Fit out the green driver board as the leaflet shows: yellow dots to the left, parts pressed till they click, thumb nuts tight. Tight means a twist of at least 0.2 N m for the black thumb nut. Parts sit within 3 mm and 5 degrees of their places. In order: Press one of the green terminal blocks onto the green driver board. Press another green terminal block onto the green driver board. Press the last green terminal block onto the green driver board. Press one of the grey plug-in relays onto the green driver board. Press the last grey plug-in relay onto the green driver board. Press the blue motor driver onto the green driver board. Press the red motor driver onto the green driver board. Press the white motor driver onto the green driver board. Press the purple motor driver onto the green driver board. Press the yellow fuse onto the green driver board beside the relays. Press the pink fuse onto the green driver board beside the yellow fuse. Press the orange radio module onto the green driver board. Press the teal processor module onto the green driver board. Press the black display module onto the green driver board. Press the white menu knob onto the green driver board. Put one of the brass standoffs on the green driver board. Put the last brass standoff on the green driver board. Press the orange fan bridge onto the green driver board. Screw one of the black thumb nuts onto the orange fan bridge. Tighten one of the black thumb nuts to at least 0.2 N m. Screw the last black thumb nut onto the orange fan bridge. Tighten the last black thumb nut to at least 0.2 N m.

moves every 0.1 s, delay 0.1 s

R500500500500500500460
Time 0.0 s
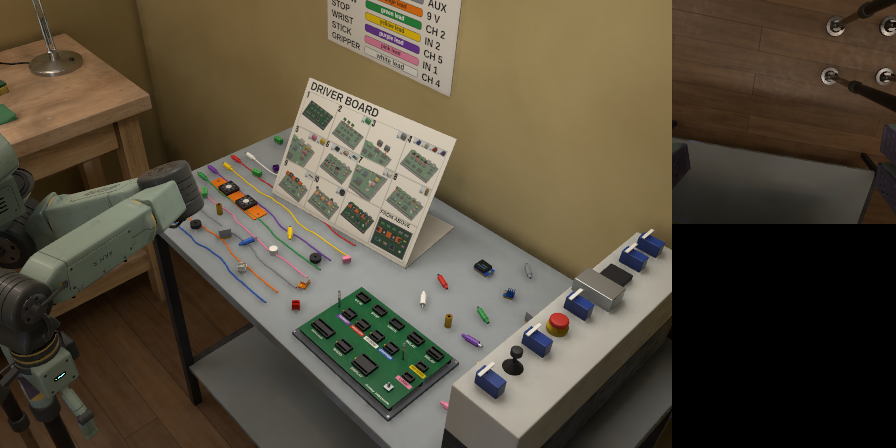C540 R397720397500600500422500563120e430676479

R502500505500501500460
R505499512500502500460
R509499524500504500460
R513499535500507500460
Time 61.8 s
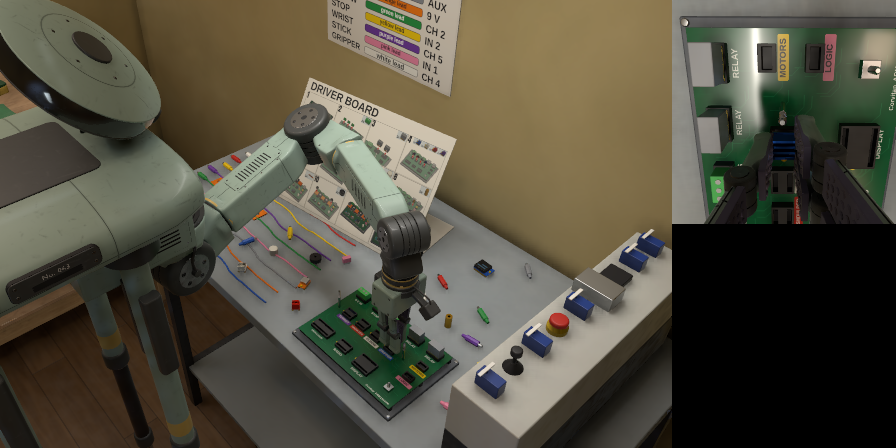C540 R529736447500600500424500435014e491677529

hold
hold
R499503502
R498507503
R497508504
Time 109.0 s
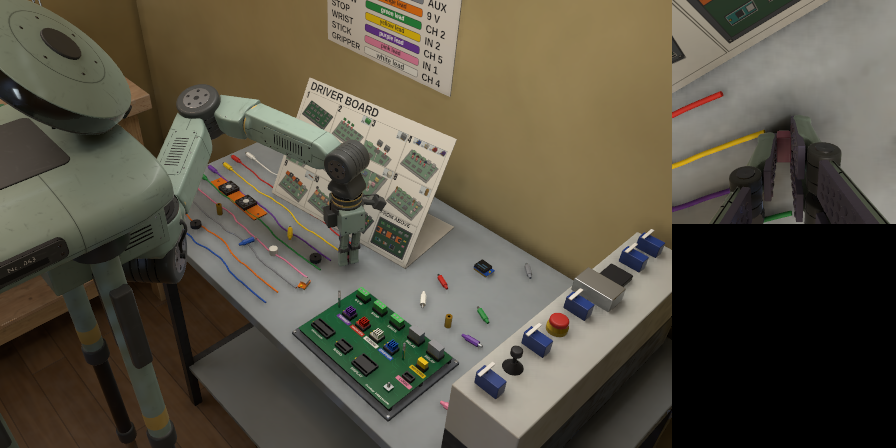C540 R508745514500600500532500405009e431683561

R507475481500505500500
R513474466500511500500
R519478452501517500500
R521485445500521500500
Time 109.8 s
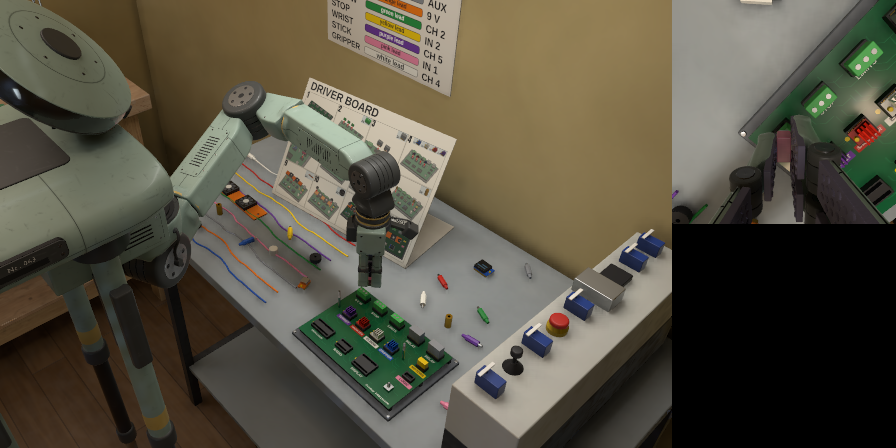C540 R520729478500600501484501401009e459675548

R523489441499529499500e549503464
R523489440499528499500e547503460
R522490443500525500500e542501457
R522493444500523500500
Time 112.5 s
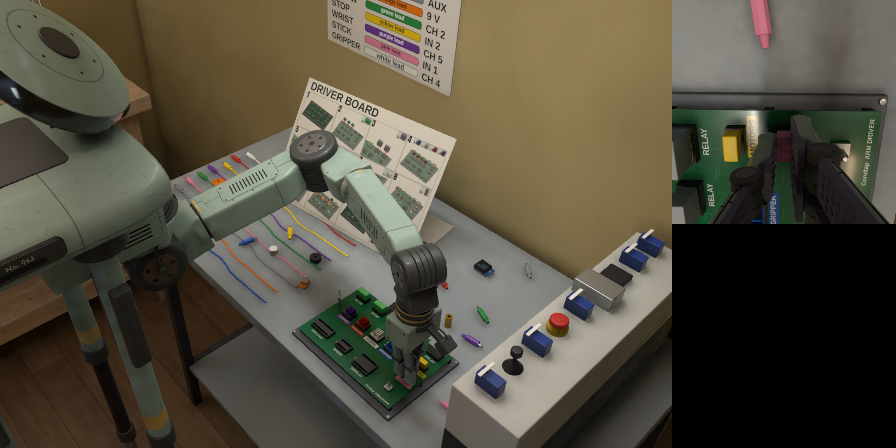C540 R535740432501600500425501434009e495683513

R500499501
hold
hold
R500499501500501500510
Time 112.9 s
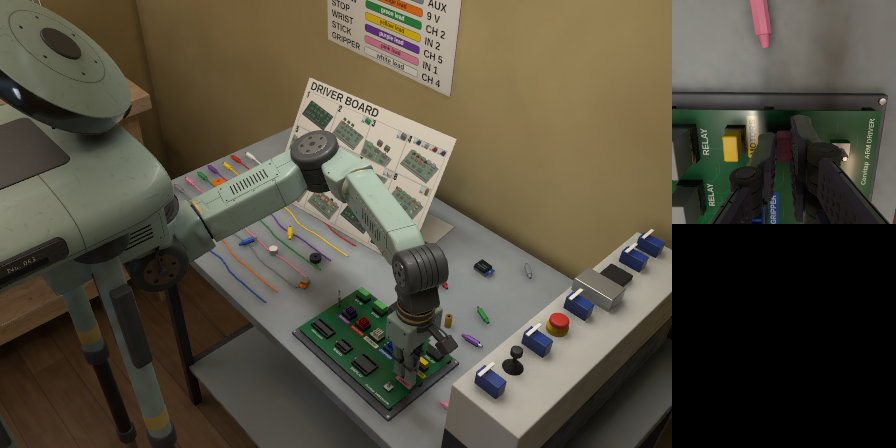C540 R535740432500600500425500434009e495683513

R500499501500501500508
hold
hold
hold
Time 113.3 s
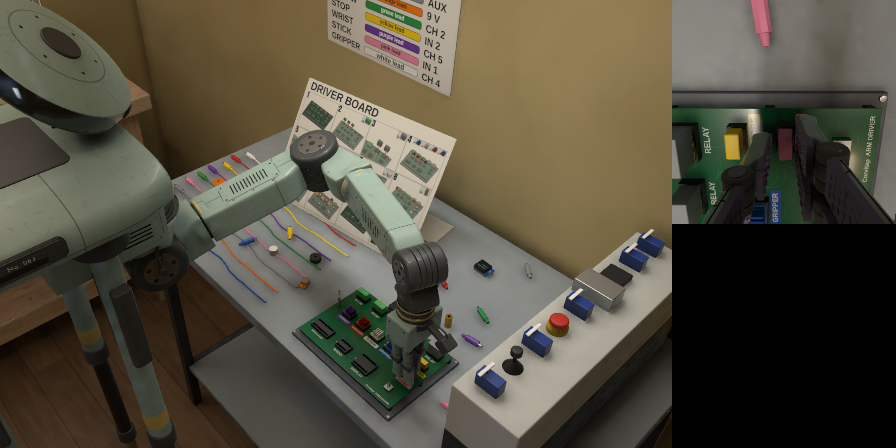C540 R535740432500600500424500435017e494683513

hold
R500490500
R499479501501499500519
R492470509501493500500
R484467519500486500500
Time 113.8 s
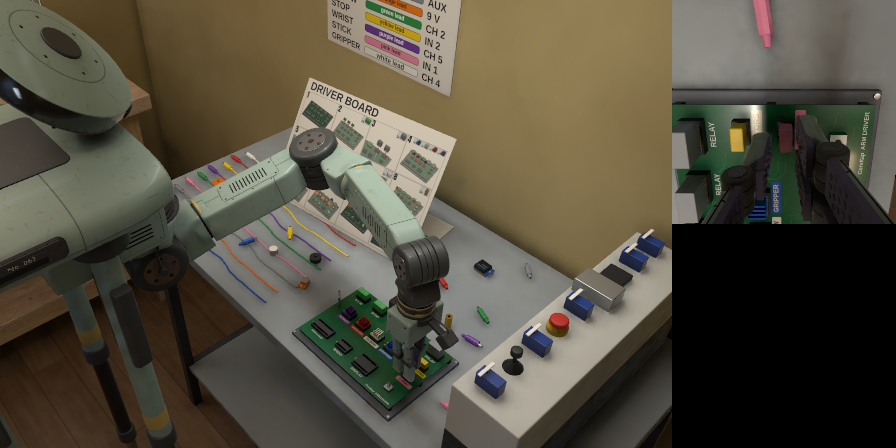C540 R535735433500600500425500434018e494681513

R472477534500475500500
R464492544500466500500e463491543
R461499548499460501500e462505547
R461501548499457501500e458504544
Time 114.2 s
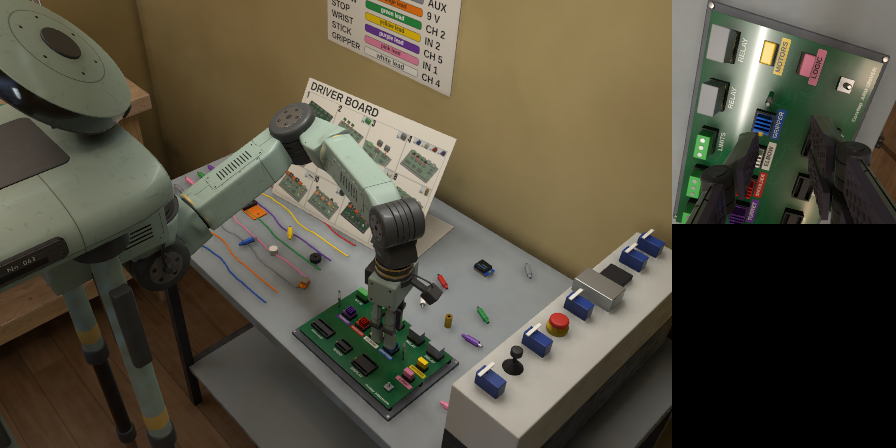C540 R524726446501600501451501413036e483674526

R462501546500455501500e451494539
R463500543500455501500e452500534
R464500544500455501500e451507532
R463501547500455501500e443503529
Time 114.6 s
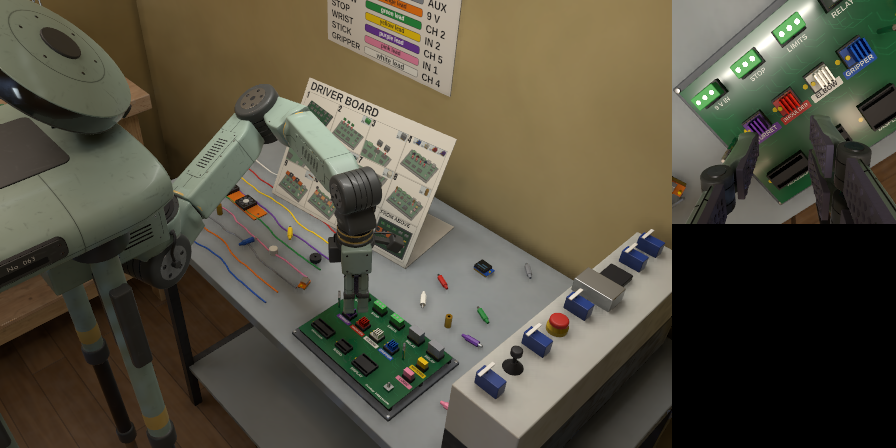C540 R509726466501600500514500401036e464674544

R461501548500455501500e432496525
R460502547500458501500e428496519
R463509545500463501500e431502514
R469518538500471501500e442507509
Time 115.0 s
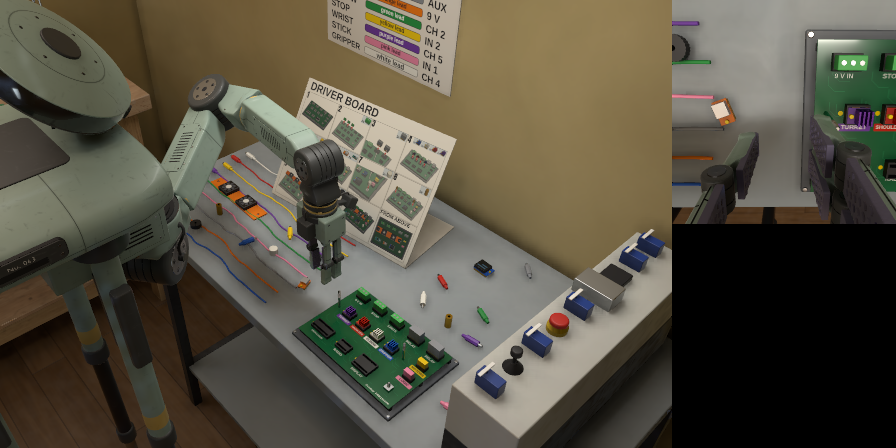C540 R494726487501600500571499429036e436674557

R481524523500483501500e467510505
R492526509
R499521501
R500513500
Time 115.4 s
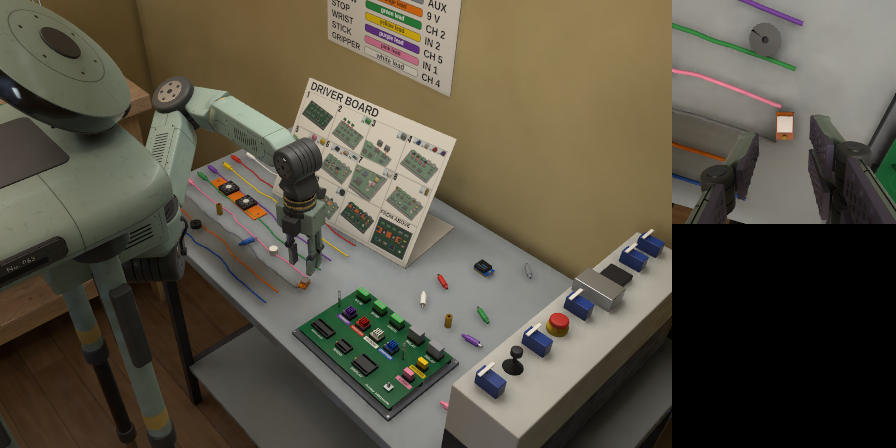C540 R486736498501600500588499452036e420679561

R499506500
hold
hold
hold
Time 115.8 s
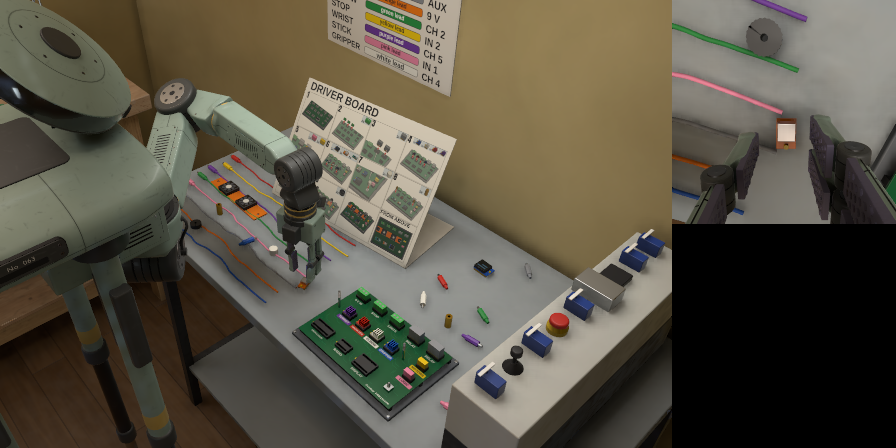C540 R485739498500600500588500452036e420680561

R501506499500501500489
R502513499
R501516499
R500515500
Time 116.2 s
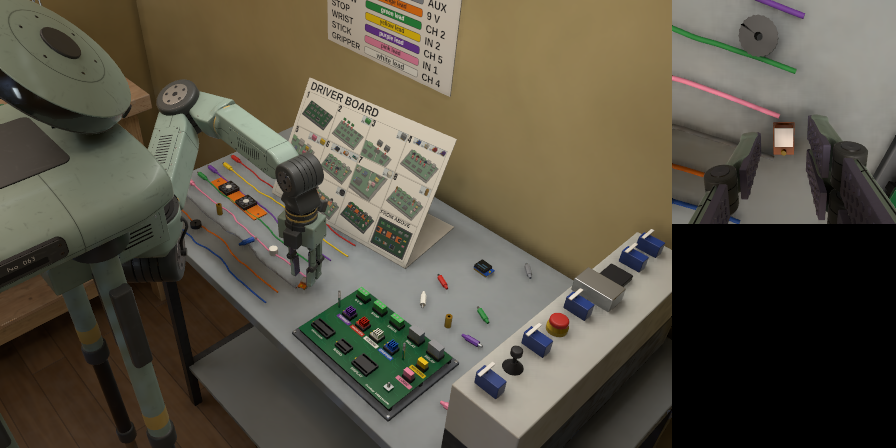C540 R486743498500600500587500451026e422681562

R500509499
hold
hold
R499500500500500501475
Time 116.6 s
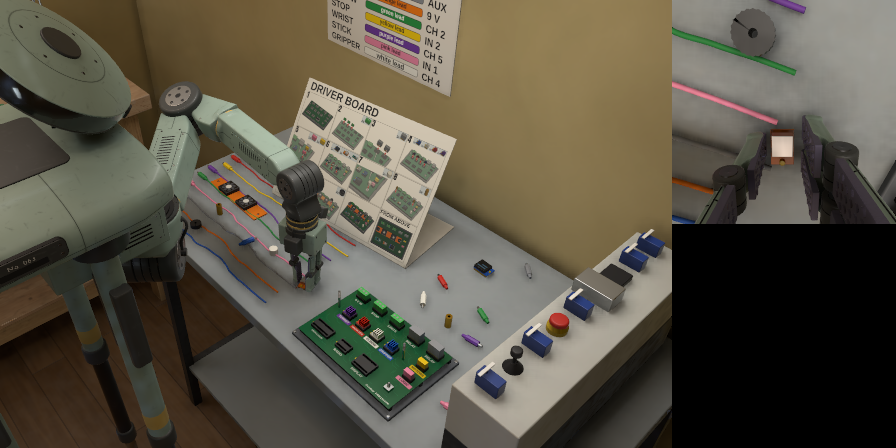C540 R486746497500600500587500451025e422682562

hold
hold
hold
hold
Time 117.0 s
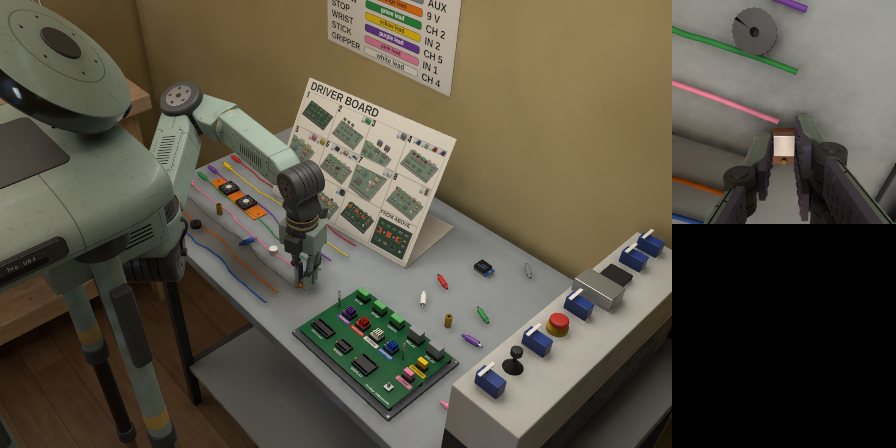C540 R486746498499600500587500451015e422682562

hold
hold
hold
hold
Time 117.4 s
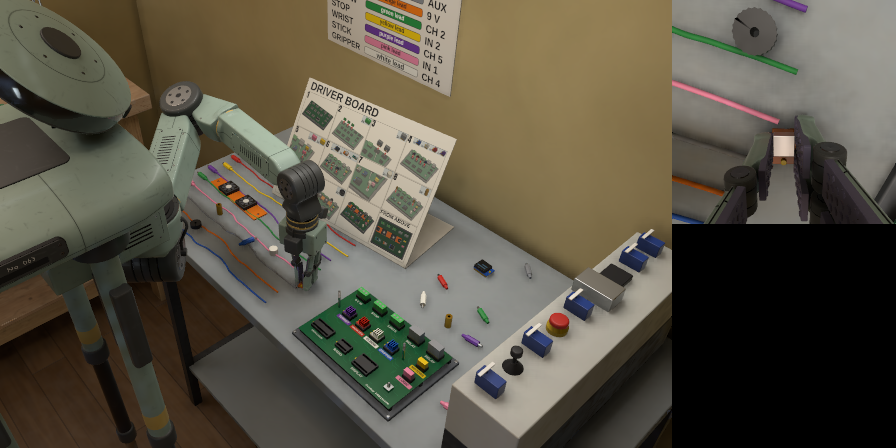C540 R486746498499600500587500451014e422682562

hold
R501490499
R502480497500502500500
R507470488500509500500
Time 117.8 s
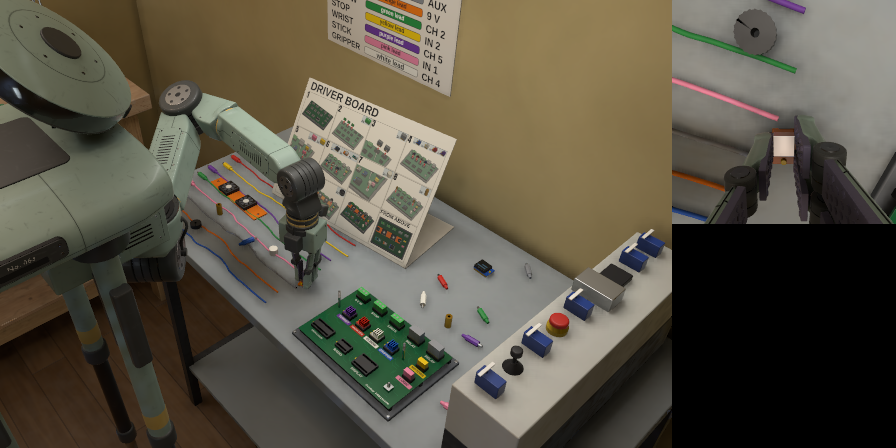C540 R486743497500600500587500451014e422681561

R512467478500519500500
R516475469500531500500e543497494
R517488465500540500500e551506493
R517496464500544500500e553510491
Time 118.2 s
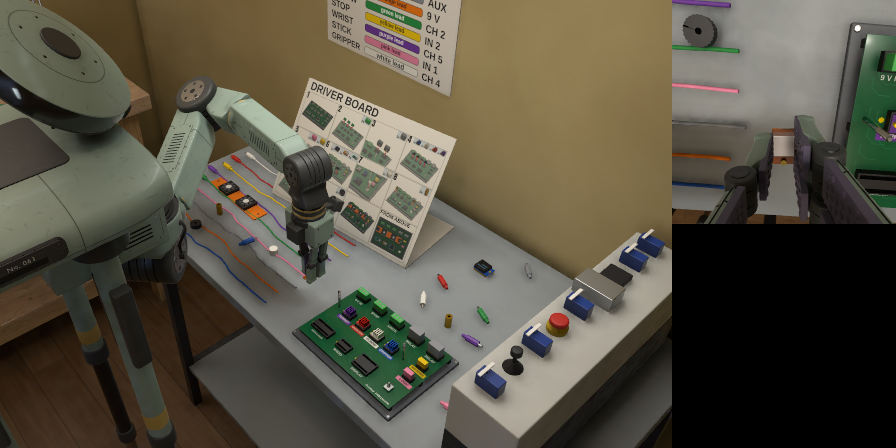C540 R492731485500600500558500419014e439678557

R517499466500545500500
R516500468500544500500
R516500467499545499500
R516500467499544499500
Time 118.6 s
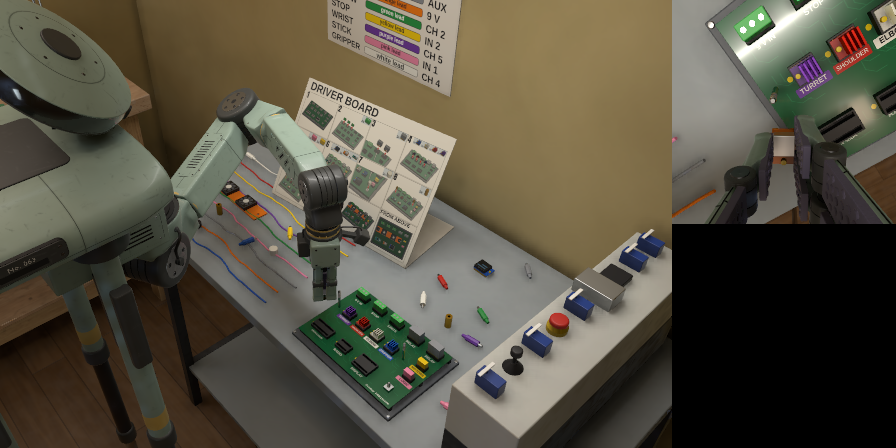C540 R497731472500600501504501400014e455681552

R516500467500543500500
R516501466500542500500e542513476
R517503465499540500500e536506475
R514507471500529499500e522493480
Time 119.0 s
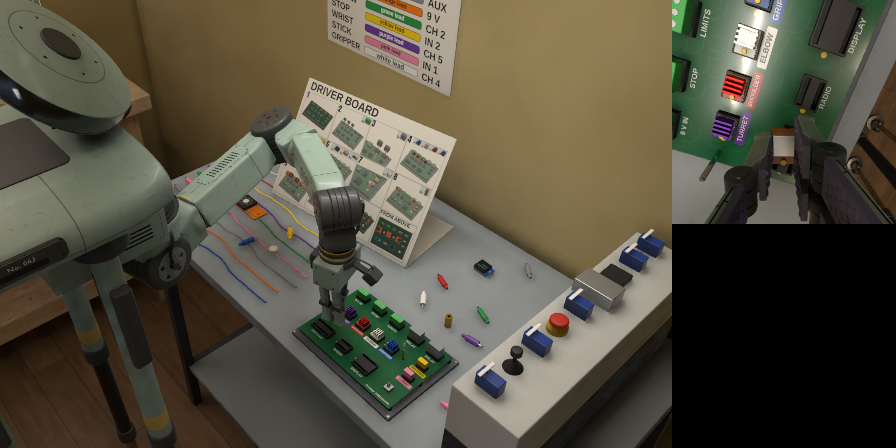C540 R503731457499600500443500418014e473686542

R511510478500519499500e516495484
R506511488499509499500e508500492
R503510495e503504498
hold
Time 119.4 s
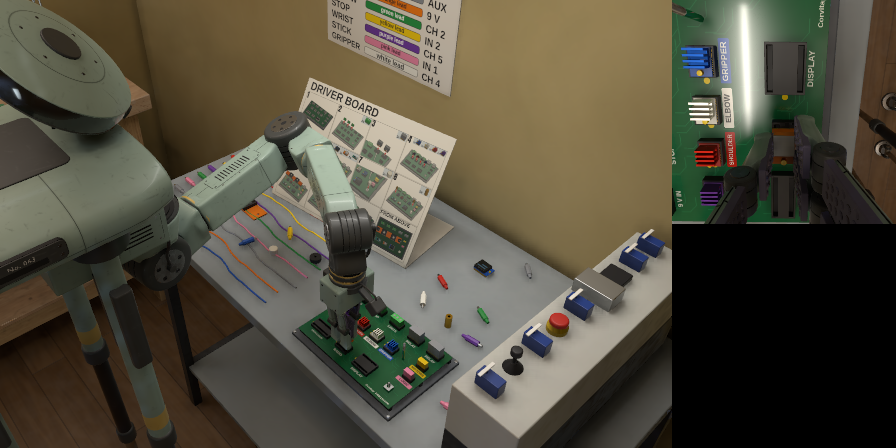C540 R507736449500600500425500434014e481685534

R500502500
hold
hold
R499503501
R497507503501501500500
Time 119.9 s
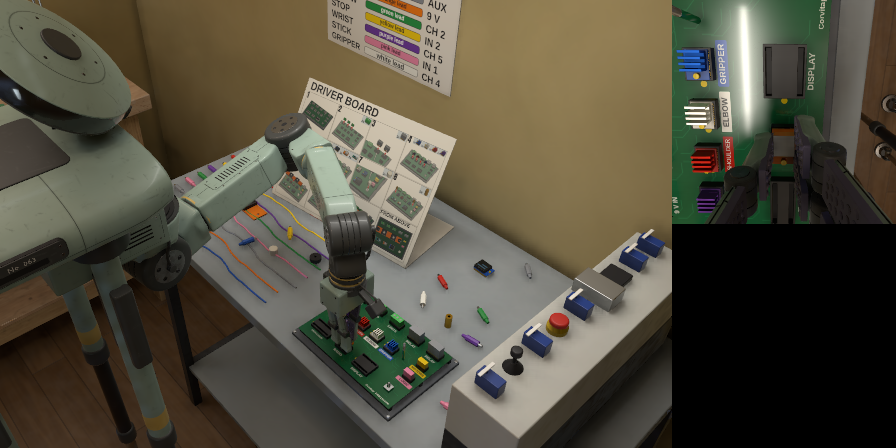C540 R507736448500600500425500434014e481686535

R497508503
R497508503
R499508501
R500509500
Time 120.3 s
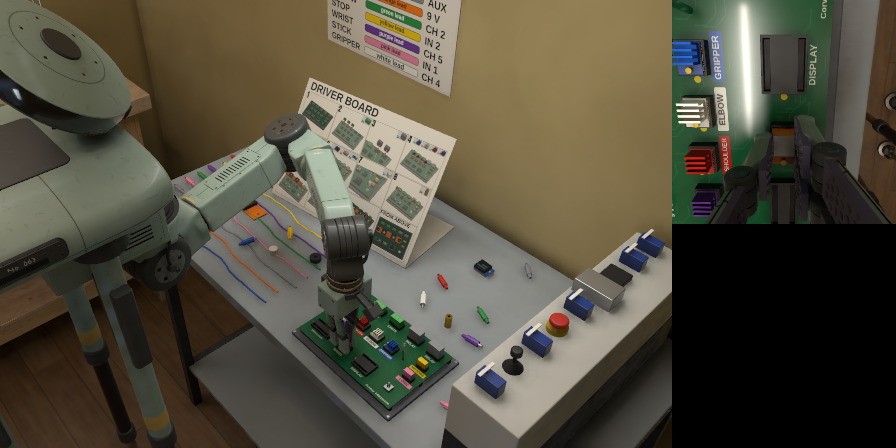C540 R506739450501600500424501435014e480687536

R500511500500500501500
R500513500
R500511500
R500512500
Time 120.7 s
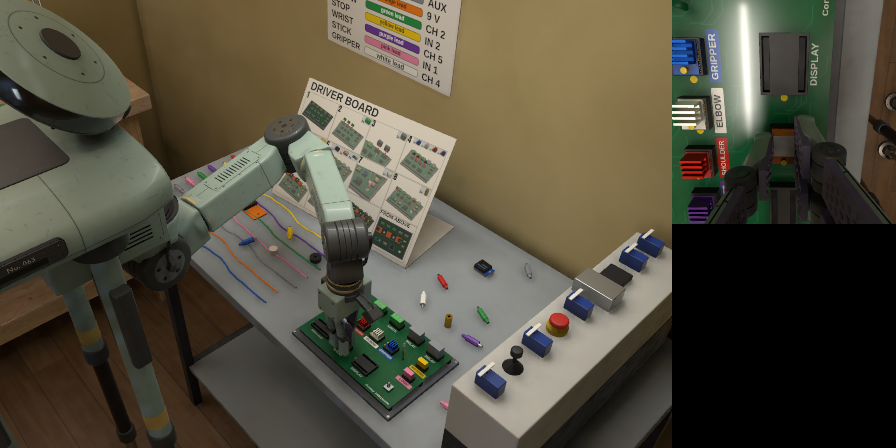C540 R506740450500600500424501435014e480687536

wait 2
R500505500
R500500500
R500498500
hold
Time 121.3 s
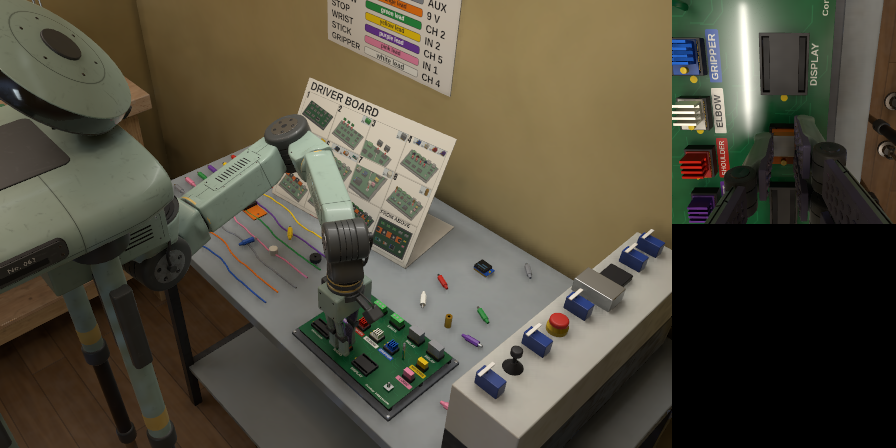C540 R506740450500600500424500435014e480687536

hold
R500498500500500500510
R500498500500500500507
hold
hold
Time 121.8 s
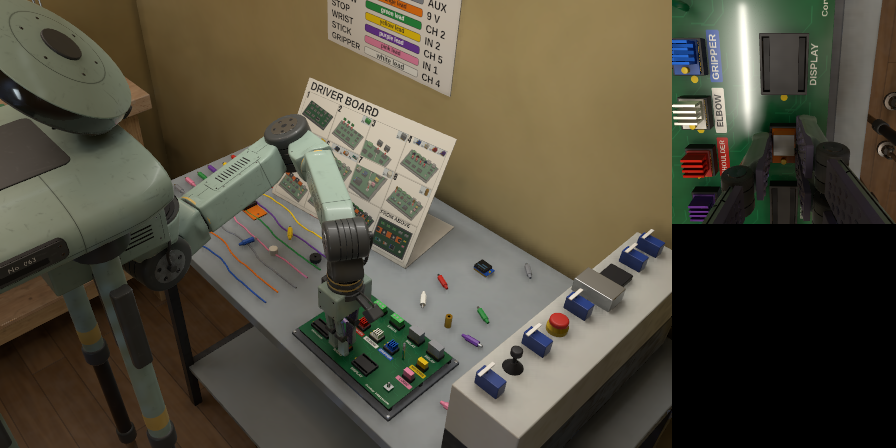C540 R506740450500600500424500435020e480687536

hold
hold
R500491500500500500504
R499480502500499500500
R494469513500495500500
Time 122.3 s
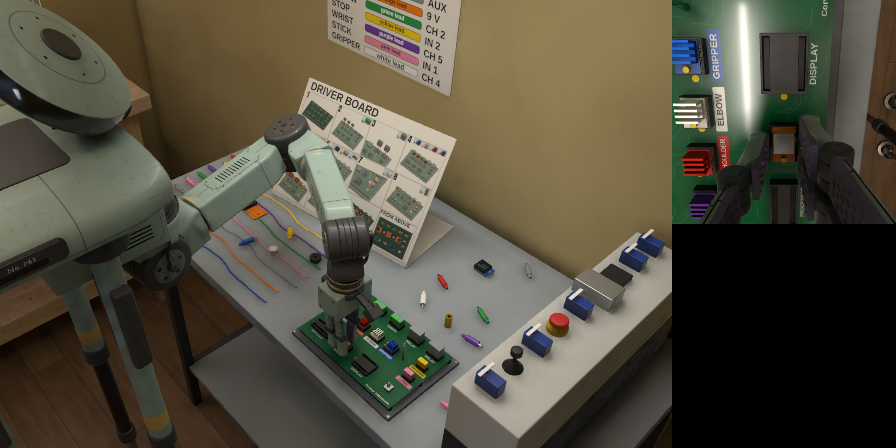C540 R506738450500600500424500435022e480686536

R489467527500489500500
R482478543500481500500e460494529
R477493554500475501500
R474500560500470501500
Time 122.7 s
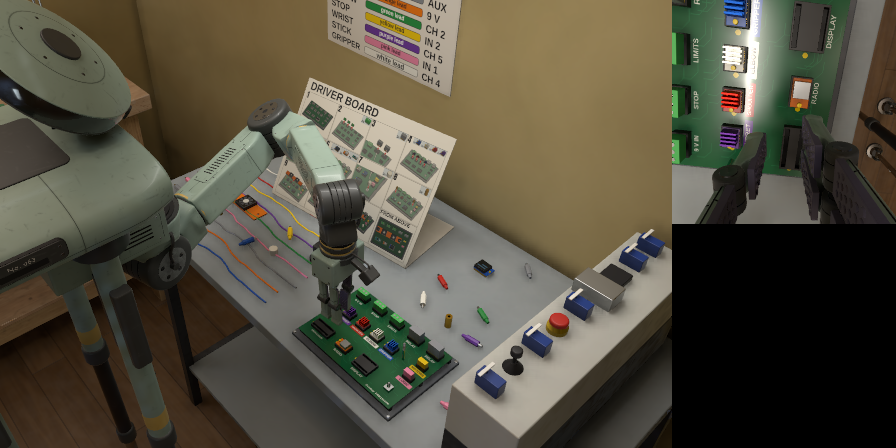C540 R502726460500600500436500423025e470681543

R473502561500468501500
R473502561501465500500
R474501561501463500500
R474501561500461501500e420495508
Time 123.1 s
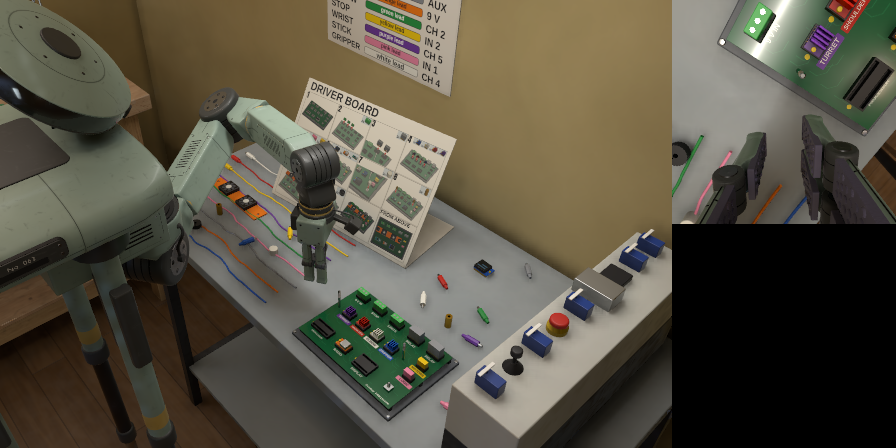C540 R492726487501600500477500403025e441683559

R474501560500461501500e421489498
R473501562501459501500
R473501562501458501500
R474502561501457501500
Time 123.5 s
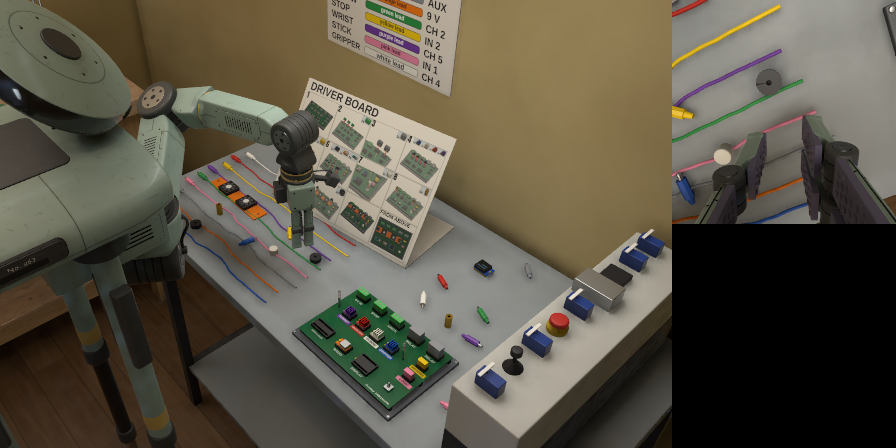C540 R482727513500600499535499406025e407682561

R475502560501457500500
R474501561501456500500
R474501561501456500500
R474501562501456501500e472496485
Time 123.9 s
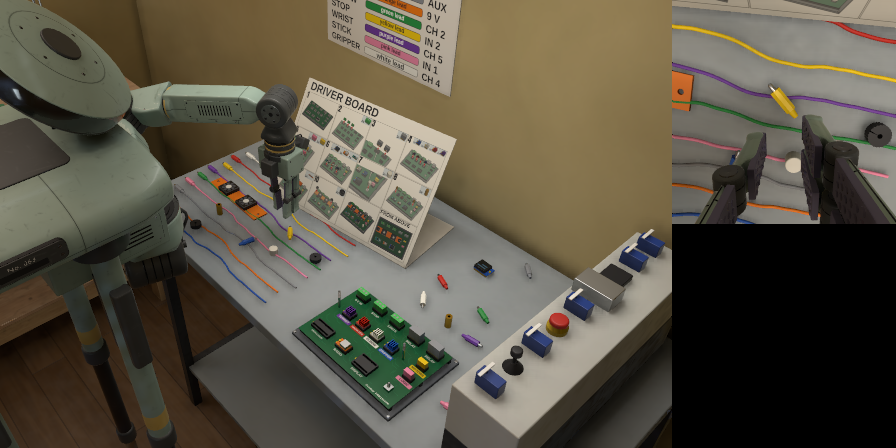C540 R473727540500600499584499446025e385681556

R475501560501458501500e480497488
R475501560501458500500
R475501560501458500500
R478501563501459500500e499500500
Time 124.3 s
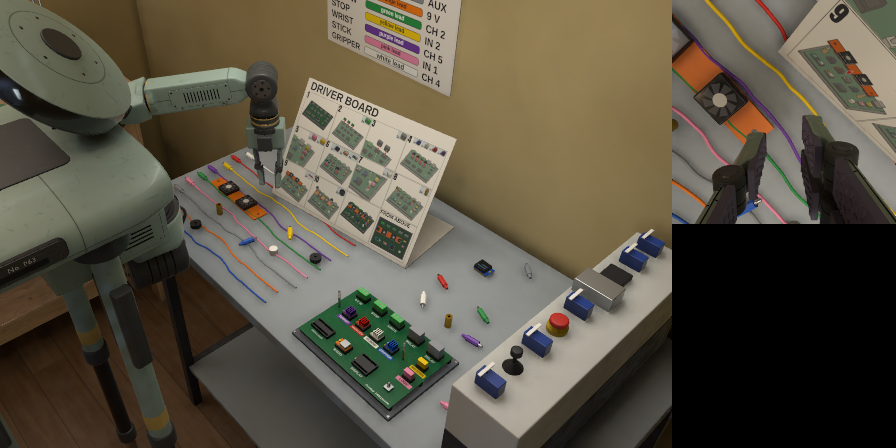C540 R463728566500600499600500508025e375680550

R484502563501462500500e508505507
R493504563501464501500e519503512
R502504565501464501500
R517504563501466500500
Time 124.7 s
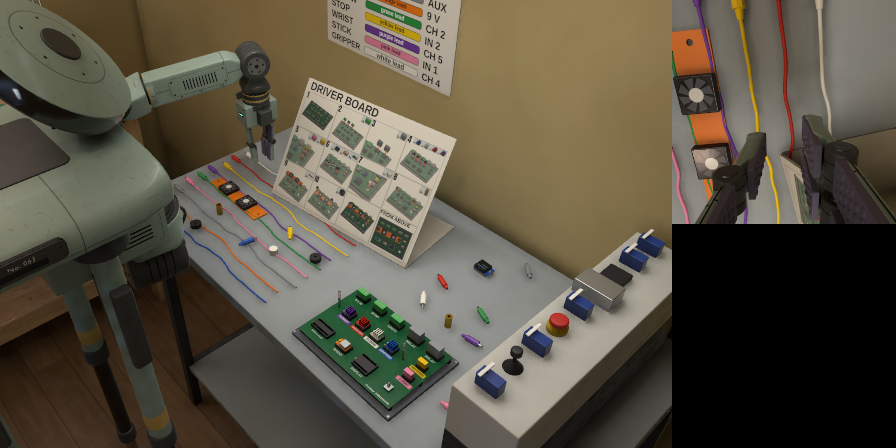C540 R457728594500600499579501561025e378680552

R530505556501469500500
R539507549502472501500
R541511543502476501500
R531516530502485500500
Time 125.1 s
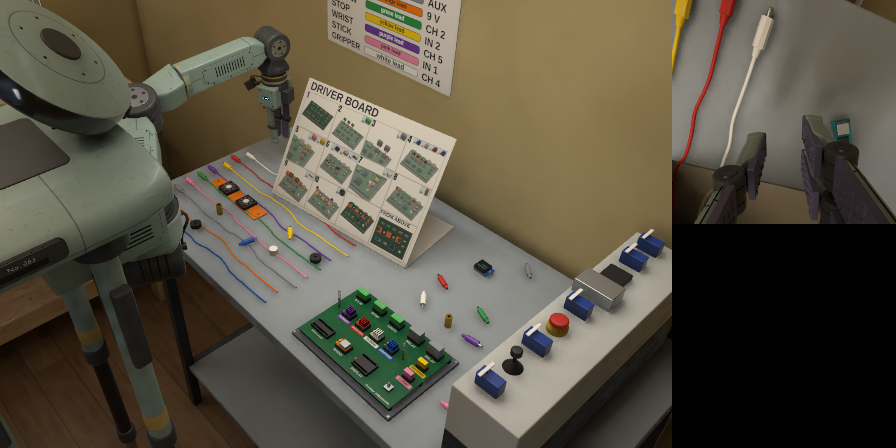C540 R468730618500600498542501591025e400681560

R519519518502492500500
R509517508
R506513503501499500500
R503507500
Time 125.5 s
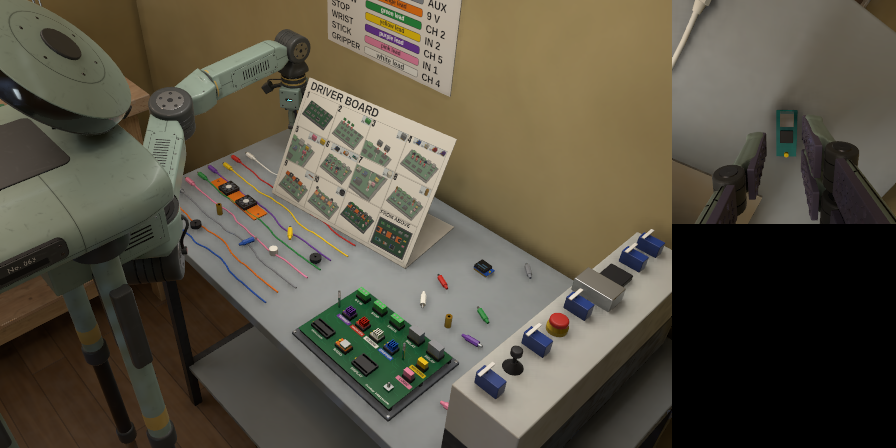C540 R477737626500600499528501596025e414686563

hold
R500500500
hold
R501501500500501500491
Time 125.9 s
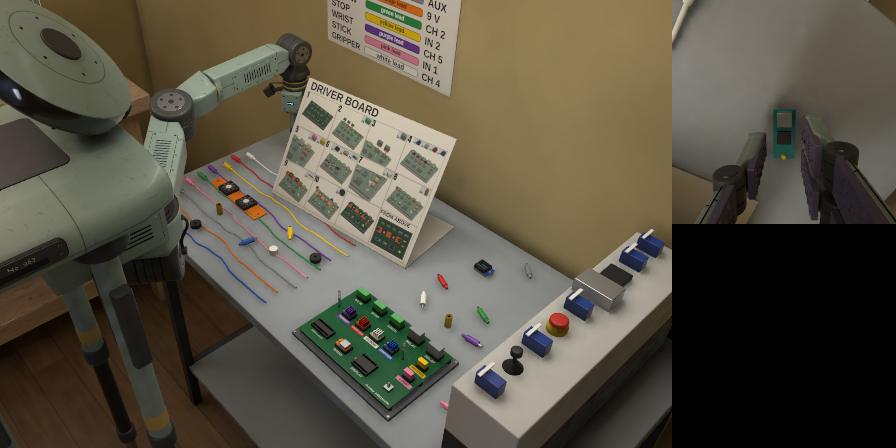C540 R477739626500600500527500596025e414687563

R501507500
R500514500500501499500
R500517500
R500516500
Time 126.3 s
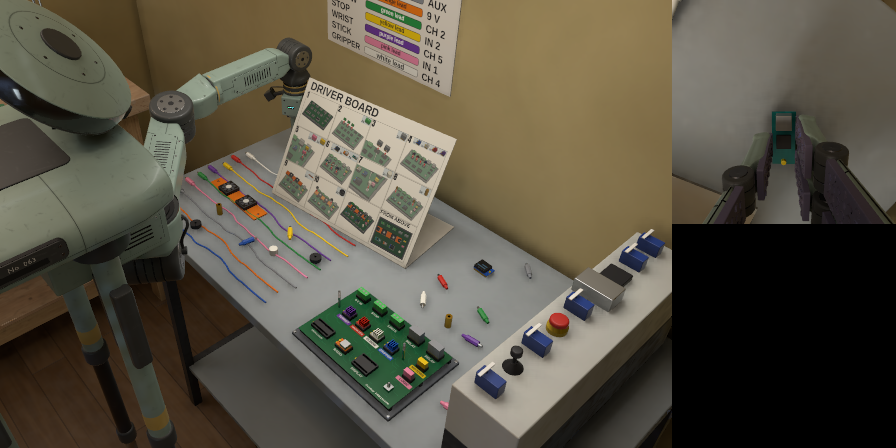C540 R478743626500600500528500596016e413688563

R500509500
hold
hold
R500501500500501500484
hold
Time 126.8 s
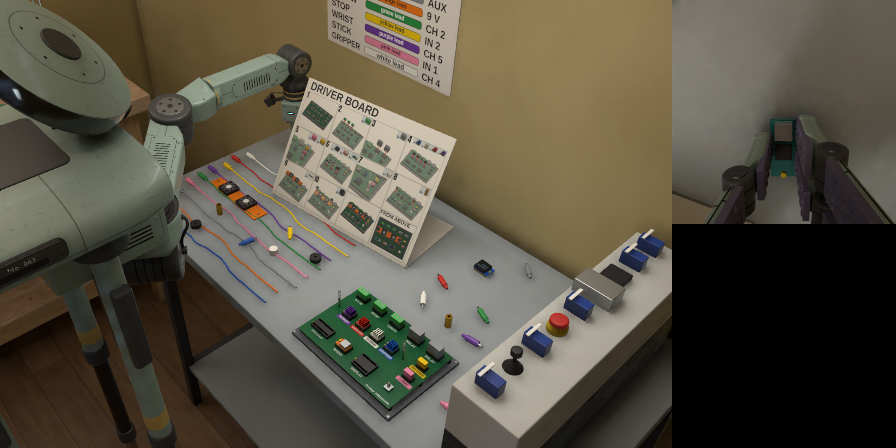C540 R477746626501600500528500596016e412690564

hold
hold
hold
hold
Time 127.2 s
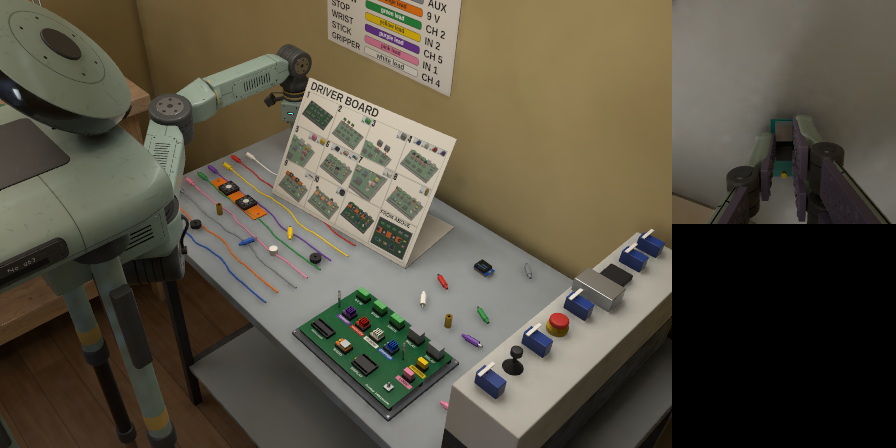C540 R477746626500600500529500596012e412690564

hold
hold
hold
hold
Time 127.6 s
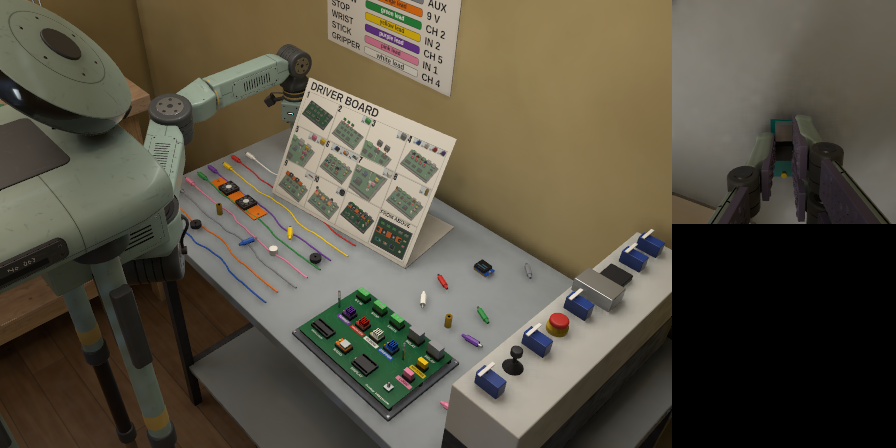C540 R477746626500600500529500596011e412690564

R500491500
R499481499
R493468493501503500500
R484463485500508500500
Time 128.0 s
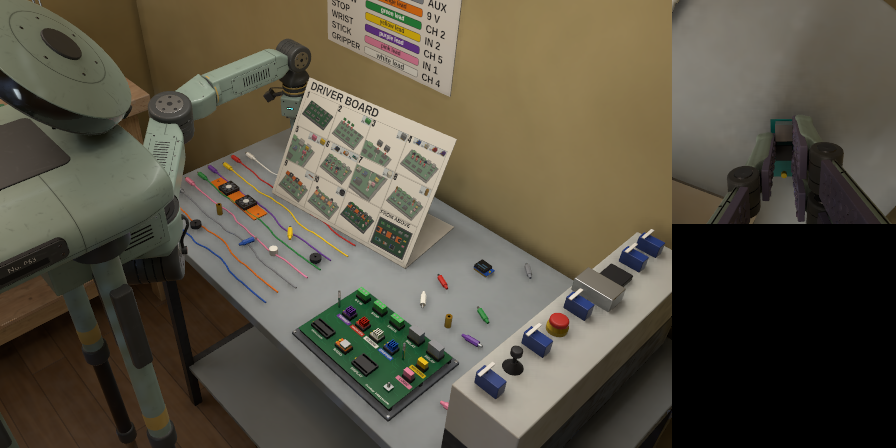C540 R476739625500600500531499595011e411686563

R470472473500517500500
R460487462499524500500
R460497454499529500500
R466499448499532501500
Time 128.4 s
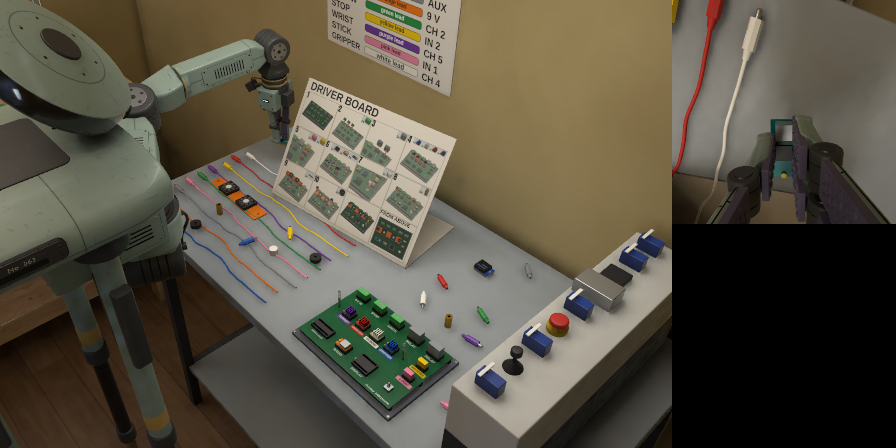C540 R463731614501600501554498584011e395681559

R480500443499535501500
R493500439498537501500
R505501437498539501500
R513500439498539500500
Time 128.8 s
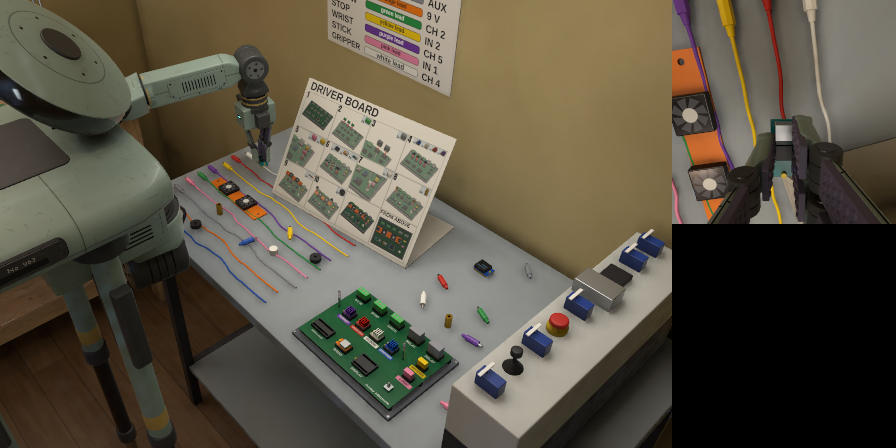C540 R455731590500600502589499546011e375680551

R519500439498542500500
R522500441499542500500
R524501441499543500500
R524500442499543500500
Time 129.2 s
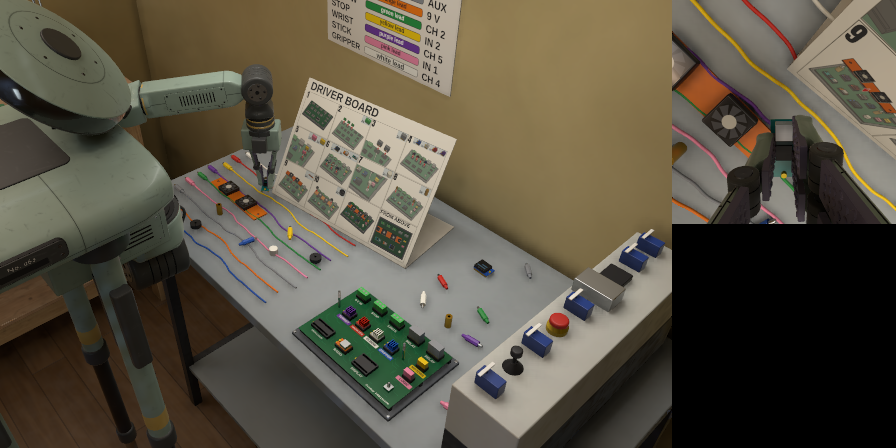C540 R462731564500600501599500487011e373681550

R523500442499544500500
R523500442499543500500
R524501442499544500500
R523501443499543500500
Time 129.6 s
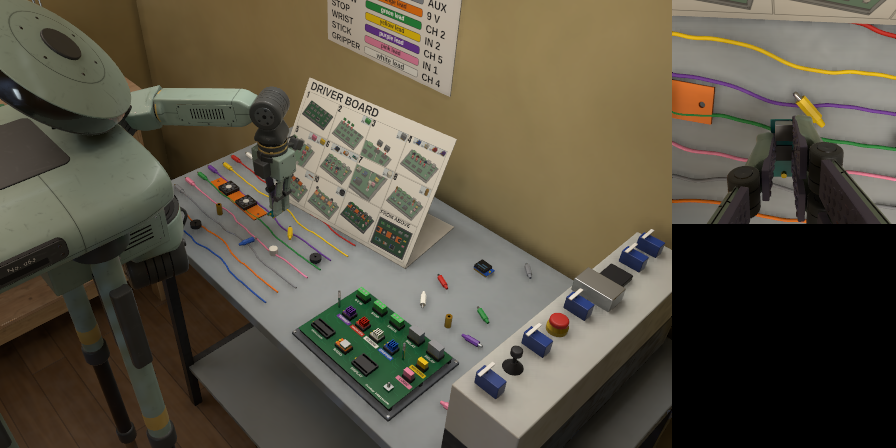C540 R472731535500600501565501424011e385683556

R523500442499543500500e547506519
R524500441499542500500
R525500440499542500500
R523500442499539500500
